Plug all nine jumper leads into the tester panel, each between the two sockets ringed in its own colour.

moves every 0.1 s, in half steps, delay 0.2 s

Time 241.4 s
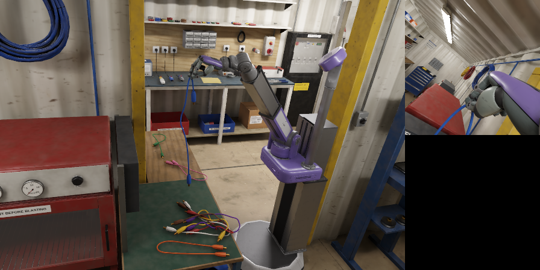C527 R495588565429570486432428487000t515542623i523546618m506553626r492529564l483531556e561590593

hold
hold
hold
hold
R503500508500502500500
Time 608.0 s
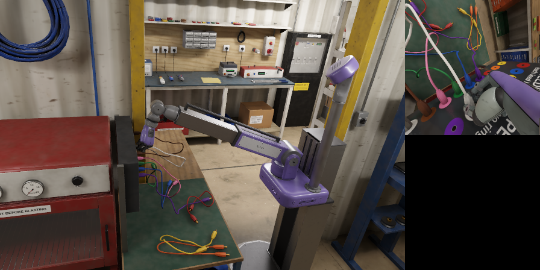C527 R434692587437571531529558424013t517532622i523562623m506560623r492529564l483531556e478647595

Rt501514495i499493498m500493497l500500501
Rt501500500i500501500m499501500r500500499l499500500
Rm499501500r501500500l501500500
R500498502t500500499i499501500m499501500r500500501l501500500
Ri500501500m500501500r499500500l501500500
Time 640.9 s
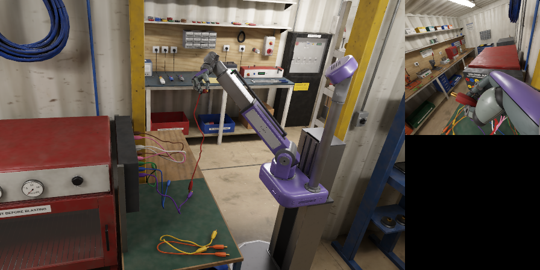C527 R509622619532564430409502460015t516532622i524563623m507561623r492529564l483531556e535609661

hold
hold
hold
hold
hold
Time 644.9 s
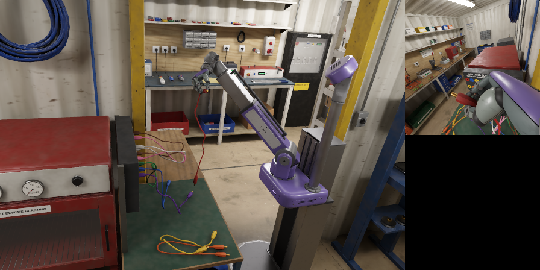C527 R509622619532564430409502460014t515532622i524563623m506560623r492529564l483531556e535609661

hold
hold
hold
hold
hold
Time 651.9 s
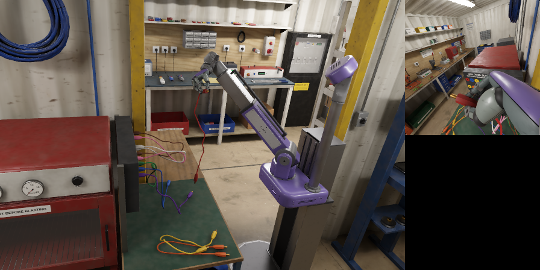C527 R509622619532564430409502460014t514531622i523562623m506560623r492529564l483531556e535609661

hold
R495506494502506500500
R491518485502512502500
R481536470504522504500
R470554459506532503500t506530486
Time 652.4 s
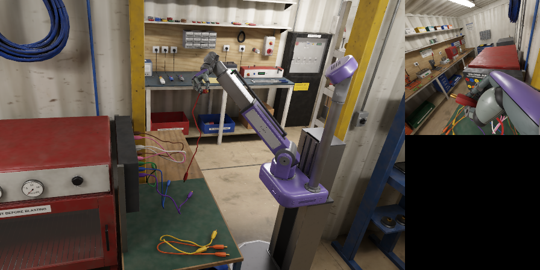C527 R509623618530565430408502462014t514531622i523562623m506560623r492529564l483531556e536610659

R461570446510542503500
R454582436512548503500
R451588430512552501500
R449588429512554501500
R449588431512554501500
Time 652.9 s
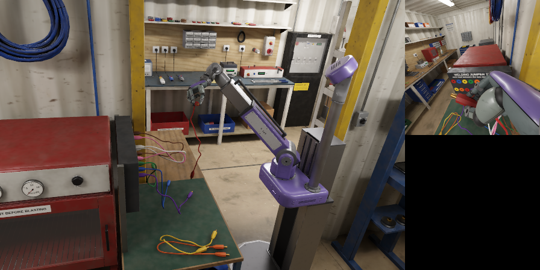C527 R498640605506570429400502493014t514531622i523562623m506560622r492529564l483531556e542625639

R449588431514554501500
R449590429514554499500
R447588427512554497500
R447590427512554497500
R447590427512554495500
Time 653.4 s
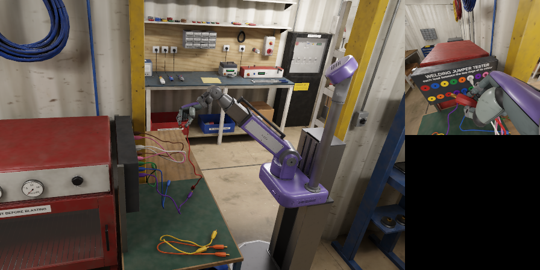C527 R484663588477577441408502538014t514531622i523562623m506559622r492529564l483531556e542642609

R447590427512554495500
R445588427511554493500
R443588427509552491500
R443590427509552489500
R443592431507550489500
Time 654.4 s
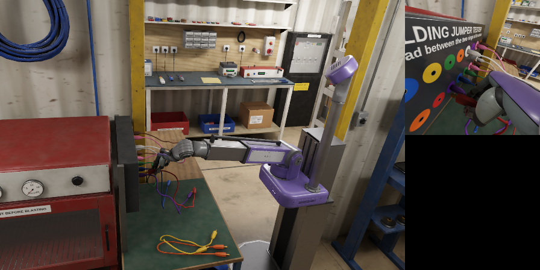C527 R455710554456589486468499595014t514531622i523562623m506559622r492529564l483531556e509674548

R494514501
Rt505523490i498490497m499488494
R502498504t505523491m499489494
hold
Rm500489495
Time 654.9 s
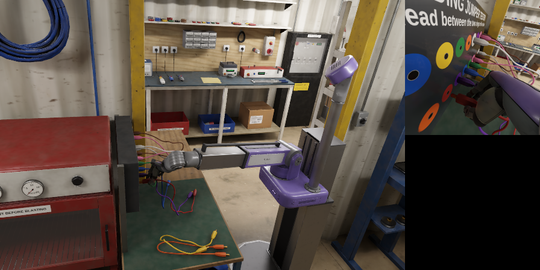C527 R451717552456589488473499596015t515531622i523562623m506559622r492529564l483531556e505678545

hold
hold
R503496506
R503494506
hold
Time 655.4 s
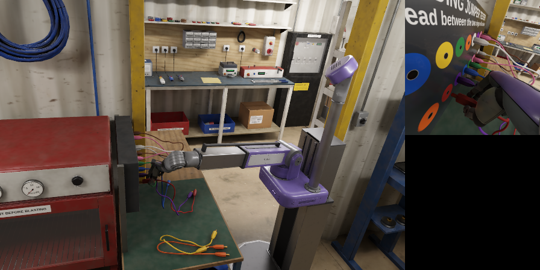C527 R451717552457589488472499596015t515531622i523562623m506559622r492529564l483531556e505678546

hold
hold
R498498500501496510500
R494500499504490518500
R490500497504490516500
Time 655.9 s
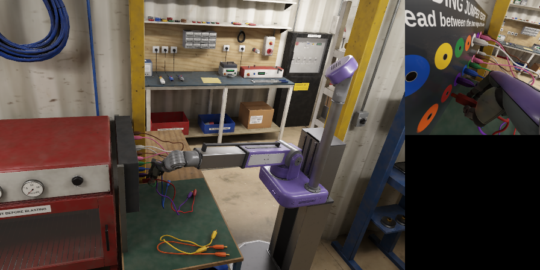C527 R451716552455588488472498596015t515531622i523562623m506559622r492529564l483531556e506679546

R488500497503496506500
R488498499
R490496501
R492496501t503523491i499490498
R492498501t504526489i499489497m499488494
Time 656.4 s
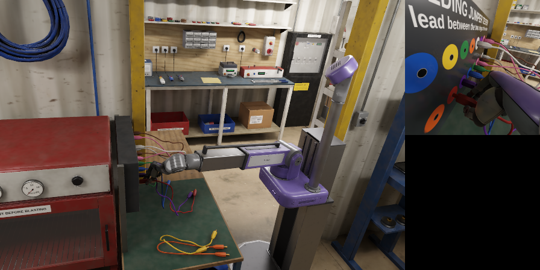C527 R448717551450586488468495595015t515531622i523562623m506559622r492529564l483531556e506681545

R494498501t504529487i499487496m499487493
Rt505531486i498485496m499485493
Rm500484492
Rt506530486
hold
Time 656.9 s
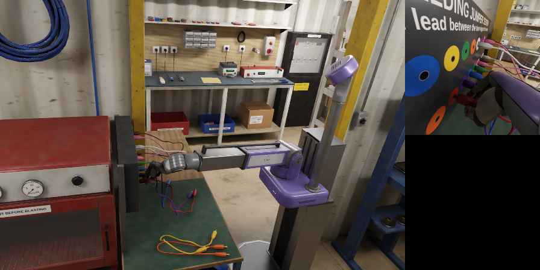C527 R447717551450586488468495595014t513532622i523562623m505560623r492529564l483531556e505681545

R496500498t508541476i498478493m498478488l501500501
R494500499t509545471i497476491m497476486
R492498497i496475491
R492498497t508545470i493475490
R489500495
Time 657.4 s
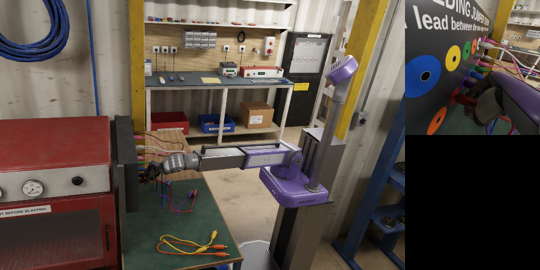C527 R446717551450586488468495595014t515532621i525562623m507560622r492529564l483531556e504681545

R487502495
R485502493
R483502492t508544471
R481502490
R479504488
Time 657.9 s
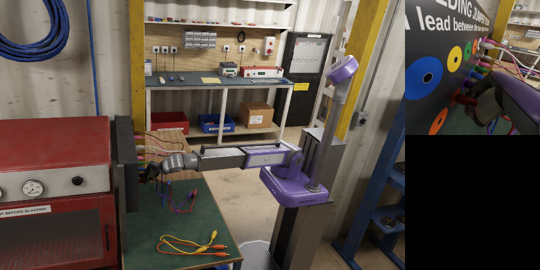C527 R446717551450586489469495595013t513532621i526561623m507560623r492529564l483531556e503682544

R479504486
hold
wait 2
R476506484
R472506483
hold
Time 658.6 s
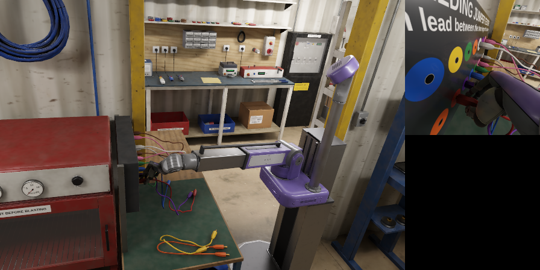C527 R445717551450586489470494595013t512532621i526561623m507560623r492529564l483531556e502682543

hold
hold
hold
hold
hold
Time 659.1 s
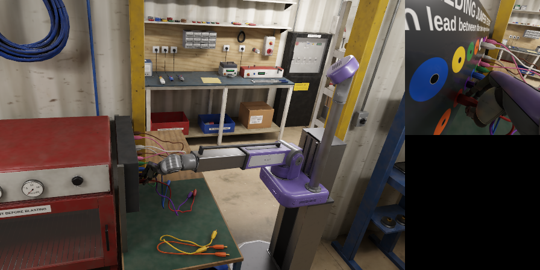C527 R444717550450586489470494595014t512532621i526561623m506560623r492529564l483531556e501682543

R487502491
R495502494
R502500498
R506498501t507536481i494481494m498481491
R504496502t501513495i497493498m499494497r500500499
Rt498500500i499500500m499500500r499500500l500500499
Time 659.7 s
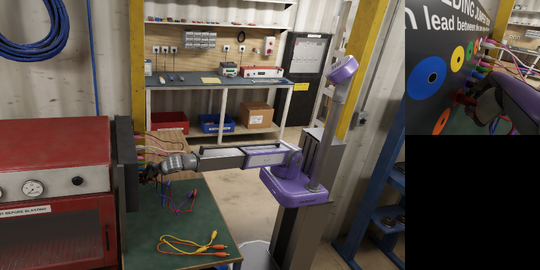C527 R445717550449586489469494595014t514532621i527562623m507560622r492529564l483531556e503682544

Rt497500500i501500500m497500500r499500500l499500500
Rt498500500i501500500m499501500r500500499l500500501
Rt499500499r501500500l500500501
R500498502t499498499i500502500m499503499l501500500
Rt500494499i499506499m500507499r500500503l500500502
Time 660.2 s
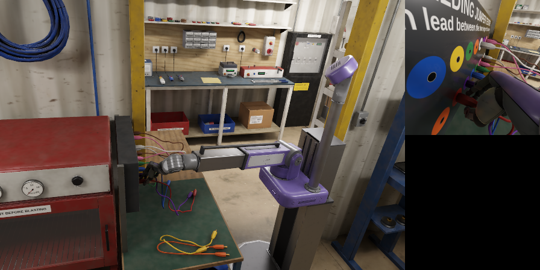C527 R445717550450586488468495595019t513530622i527564623m507563623r492529564l483531556e504681544

Rt501493500i498510499m500511499l500499506
Rt502495500i497507499m500506500r499502509l500500510
Rt502499500i498502500l500501510
R506492503t501501501i499498501r499501505
R513482505r499501503l500501505
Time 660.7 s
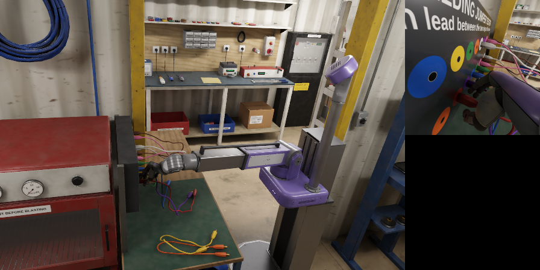C527 R445717550450586488468495595034t514523621i524573622m506572622r492530573l483531565e503681544

R531474507502496496500t500503500i499500500m500498500r499501504l500501504
R555470511505490489500t500505500i499498500m500496500r500501503
R583482508510484481500t500505500i500494500
R601504502517478472500t500504500i500495500m500496500
R608532494521474468500t500504500i500494500m500496500
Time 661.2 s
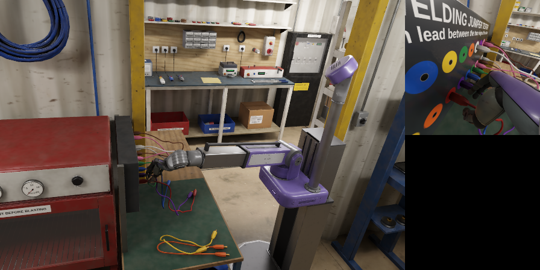C527 R456712551457589488462494592026t515528622i524569623m506568622r491531578l482532570e512676546

R607550488523472466500t500504500i500493499m500496500
R605564480523470468500t500504500m500496500
R602572474525470467500t500504500i500495499m500496500
R600576470525472469500t500504500m500496501
R598580471525472471500t500504500m500496500
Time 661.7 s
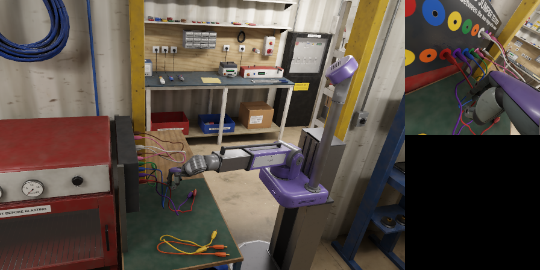C527 R483725547484599500438490578013t515533622i524560622m506562622r491532578l482532570e531684544

R595580469526472475500t500504500m500495500
R593580469528474477500
R593582467530474477500m500498500
R591584469530474479500t500503499i500502501m500499500
R591586469530474481500t502516493i499496499m499492496r500499497l501500498
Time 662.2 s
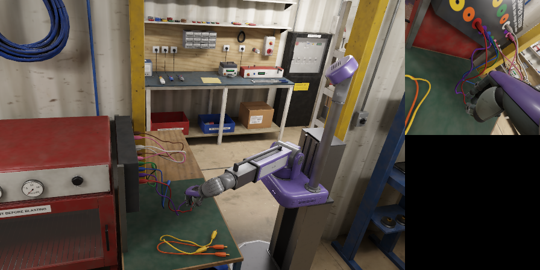C527 R508746540502597524420488558004t515538622i524559622m506556623r491532578l482532570e549701533

R593588469533474483500t500501500i500501500m500500501r500500499l500500501
R584584472529478485500t500497502i500498500m500501501
R572580479525482490500t499493503i501501501r500500501
R547564489515488492500t499491501i500503501m500507500
R528546499508494495500t500489500i500507501m500510500
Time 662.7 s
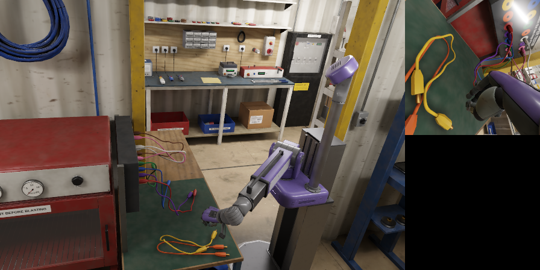C527 R530768533507587550408486537002t515540622i524559622m506556623r492532578l482532570e567723522

R512526503502498498500t500488500i500510501m500512500
Rt500489500i500509500m500510500
Ri500506500
Ri500503500
Ri500501499
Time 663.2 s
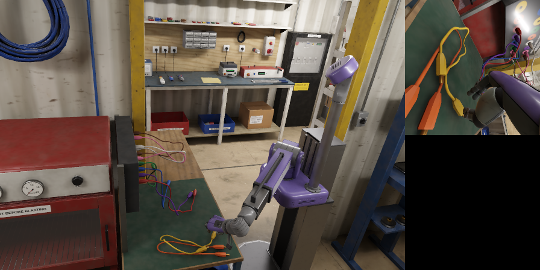C527 R534775533507584553407486533029t515526622i524569624m506570623r492531579l482532570e571730521

hold
hold
R498500502
hold
hold
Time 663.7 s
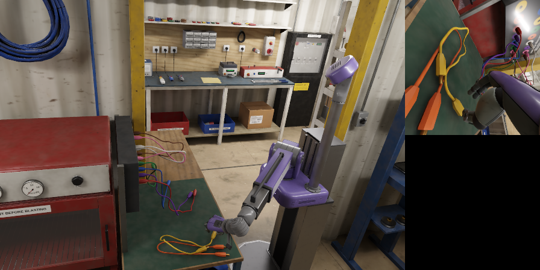C527 R534775533507585553407487533031t515524622i524570623m506571623r492531579l482532570e571730521

hold
R502506504498500500500
R505516508496500500500
R507524511494500501500
R505528512
R503528510496500500500
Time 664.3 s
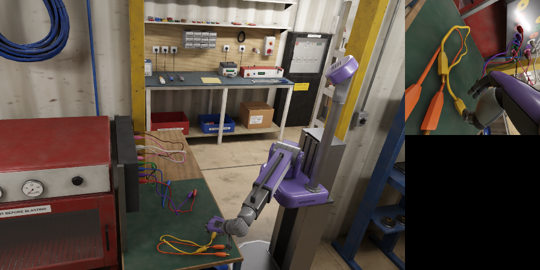C527 R534778534507586551407487534031t515524622i524570623m506571623r492531579l482532570e571732523

R503526506
R502520504
R502516502
hold
hold
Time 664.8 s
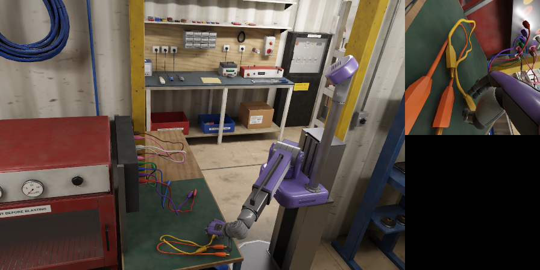C527 R535785535506587550407488534031t515524622i524570623m506571623r492531579l482532570e572737525

R500500502t501502500m500498500
Rt501505500i500497500m500495500
Rm500495500
Ri500497500m500495500
Rt501504500i500497500m500495500
Rt501504500i500497500m500495500
Rt501504500i500497500m500500499
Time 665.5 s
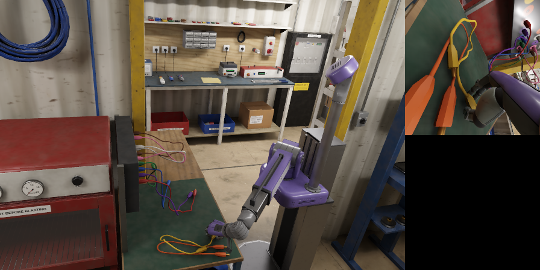C527 R535785535507587550407488534022t514529622i524567623m506565623r492531579l482532570e572737524

Rt501499500i500496500m500501499
hold
hold
Rt502512497i499496499m500495499r500499498l501500499
Rt503523491i498491497m500489496r500499496l501499497
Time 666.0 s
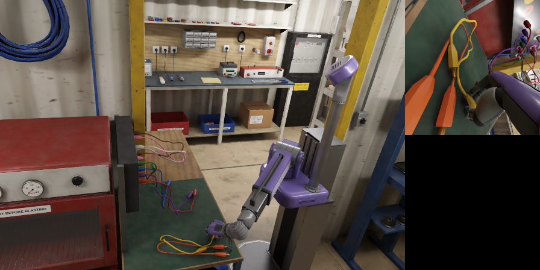C527 R535785535507587550407488534019t514530622i524563623m506565623r492531579l482532570e572737524

Rt504531486i498487496m499485494l502499496
Rt503521492i499490497m499490496r500499496l502499496
Rt503518493r500499496l502500496
Rr500499496l501499496
Rr500499496l501499496
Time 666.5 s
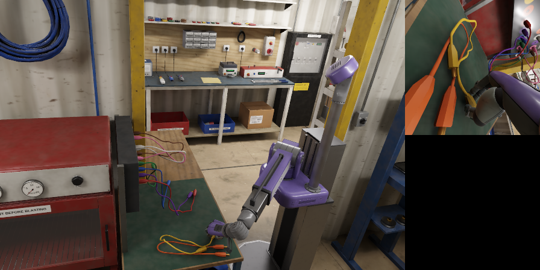C527 R535785535506587550407488534015t515533621i524563623m506564623r492530575l483531566e572737524

Rr500499496l501499496
Rt502518493r500499496
Rr500499496
Rr500499496l500501499
hold
R500492502r500500496l500501499
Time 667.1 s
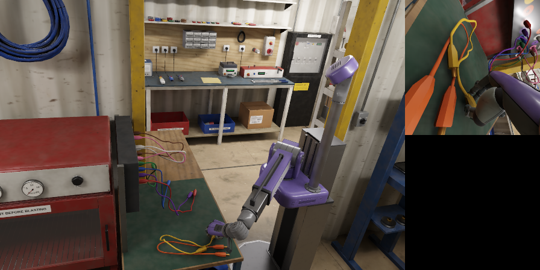C527 R535785535506587550407488534015t515533621i524563623m506564622r492528568l484530559e572737524

R498482502
R496460502500496500500l500501499
R492436501500492500500
R480414500500480500500
R464400497500466498500t502520492i498489497m500489495r500501497
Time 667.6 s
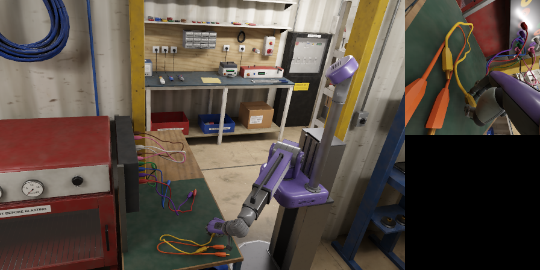C527 R534778535505587550406488531015t515533621i524563623m506564622r492528566l483531557e572731525

R449402497500452498500t502522491i498488497m500487495
R440410498500444498500t503525489i497486496m500486494
R436422498502438498500t503526488m499485493
R433430496502436498500
R431434495502436500500
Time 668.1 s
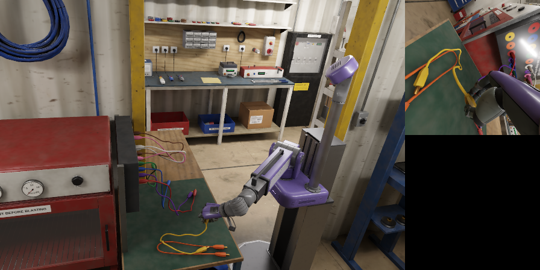C527 R521754533487587548401491491015t515533621i523563623m507563622r492529564l483531557e569711535

R429434497502434500500
R427436497500434500500
R428438499500434498500
R426438499502432500500
R428440499502432500500
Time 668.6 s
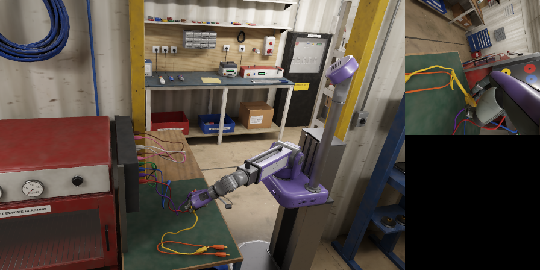C527 R502738531465586536421494439015t515533621i523563623m506563622r492529564l483531557e558697550

R426440499502434500500
R424440499500434500500
R422442499500432500500
R424442499500432502500
R421444497500432502500
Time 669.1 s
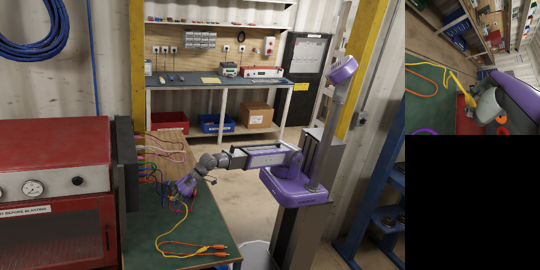C527 R483724529451586514467496406015t515533621i523563623m506563622r492529564l483531557e535684563

R421450497502434502500
R423464497502442500500
R433484496500454500500t502525489i499485496
R447502497500468500500
R468516499500482500500
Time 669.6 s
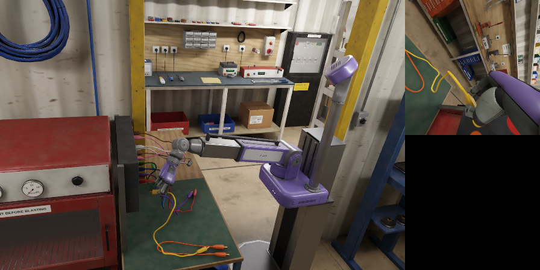C527 R464714527449585488520498402015t515533621i523563623m506563622r492529564l483531557e503675569

R484516500
hold
hold
Rt501518493i498491497m500489496l501500500
Rm500490496
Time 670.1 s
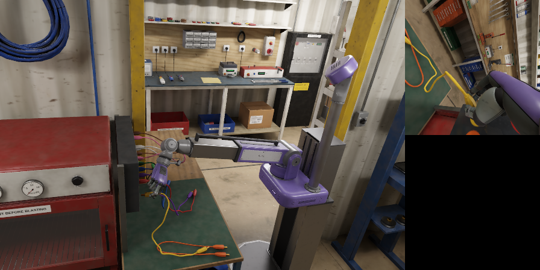C527 R459717526450585484527498404014t514533621i525562623m506563622r492529564l483531557e496677569

hold
hold
hold
R504496504
hold
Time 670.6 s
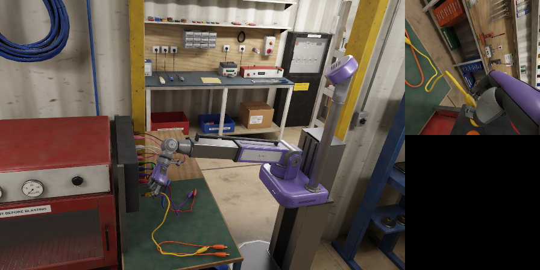C527 R459717526450585485527498404015t513533621i524562622m506564622r492529564l483531556e496677569

hold
Rt503518493
hold
hold
R496498502500496500500
